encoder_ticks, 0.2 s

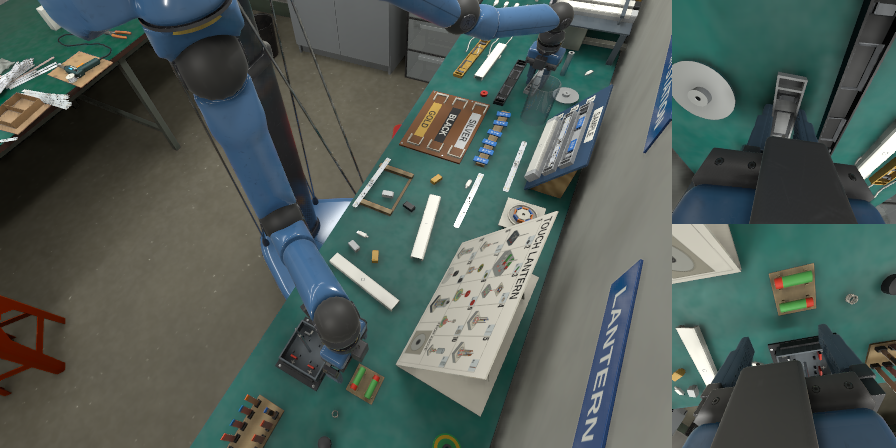R joints 33 7 107 0 -114 -33, 406 -424 61, 0 0 -100, 0 -100 0, 94. L joints 46 47 34 -2 -78 -143, 499 658 15, 1 7 -100, -99 13 0, 32. Torso joints 599. Base. Camera 582 -574 908, -37 42 -83, 85 51 -12
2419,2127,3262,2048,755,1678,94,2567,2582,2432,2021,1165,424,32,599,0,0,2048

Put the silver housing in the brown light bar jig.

2419,2127,3262,2048,755,1677,94,2563,2556,2493,2020,1131,427,24,599,0,0,2048
